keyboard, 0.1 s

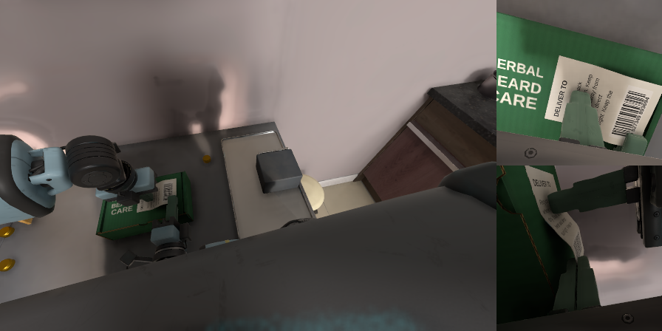R -205 468 204, -21 8 98, -1 -100 7, 0. L -278 472 218, -3 99 14, 97 -1 25, 0. Base. Head -14 56. Camera 1355, 0 82 57, 100 0 0

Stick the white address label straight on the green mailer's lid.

-
